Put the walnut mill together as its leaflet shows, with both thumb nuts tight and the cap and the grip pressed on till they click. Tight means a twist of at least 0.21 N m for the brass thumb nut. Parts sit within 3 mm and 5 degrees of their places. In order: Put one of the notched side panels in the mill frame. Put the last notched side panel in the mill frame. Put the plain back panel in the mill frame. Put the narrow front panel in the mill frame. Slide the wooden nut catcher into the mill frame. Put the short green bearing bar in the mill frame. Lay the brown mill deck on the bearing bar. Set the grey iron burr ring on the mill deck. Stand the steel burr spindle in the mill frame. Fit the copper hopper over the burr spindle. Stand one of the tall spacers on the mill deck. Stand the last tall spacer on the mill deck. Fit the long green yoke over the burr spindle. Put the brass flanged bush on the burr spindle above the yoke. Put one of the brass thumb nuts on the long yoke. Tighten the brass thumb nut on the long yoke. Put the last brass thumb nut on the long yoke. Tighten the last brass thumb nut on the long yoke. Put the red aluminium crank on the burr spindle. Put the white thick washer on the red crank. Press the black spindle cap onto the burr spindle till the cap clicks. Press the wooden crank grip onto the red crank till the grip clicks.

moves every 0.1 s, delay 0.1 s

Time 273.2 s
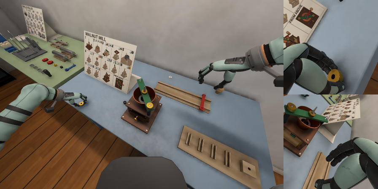C553 R563562310500600500423500564038t512514604i518564605m504564605e633543251 L409624326500600500421500439023t512480605i518446605m503444605e376582242 E500543

L501493499t501489498i500503499
L501484499i500504499m500505499
L509477501500498500500e498493505
L524473502500495500500i499505499m500506498
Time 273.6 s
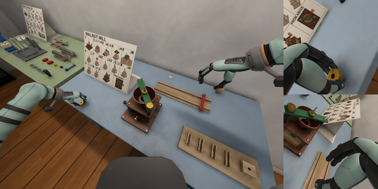C553 R563562310501600500423500564038t512514604i518564605m504564605e633543251 L409621326500600500421500439020t513477605i518445605m503445606e375581242 E500543

L537472503500493500500
L543474504500492500500t500489497i499506498m501507497
L545475505500491500500t500487496i500507498
L546475505500490499500e509497527
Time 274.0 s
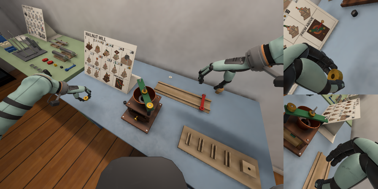C553 R563562310501600500423501564038t512514604i518564605m504564605e633543251 L423610328499600500427499432020t513477605i517445605m503445606e375577248 E500543

L546475504501490499500e512499530
L546476504501491499500e515497534
L546476504500491499500e518495537
L545475504500491500500e522493539
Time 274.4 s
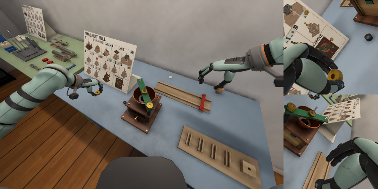C553 R563562310501600500423501564038t512514604i518564605m504564605e633543251 L444599330499600500438500421019t513477604i518446605m504445606e380574261 E500543

L545475504500491500500
L546475504500490499500
L546475504500490499500
L545475504501491499500
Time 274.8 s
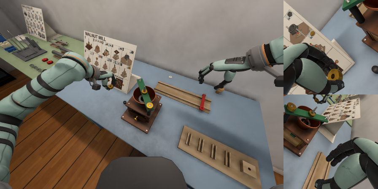C553 R563562309501600500423501564038t512514604i518564605m504564605e633543250 L461591332499600499448499414019t513477604i518446605m504445606e391569279 E500543

L545475504501491499500e540483534
L545476504500491499500e542481531
L545476503500491500500e544477528
L544476503500491500500e545476524
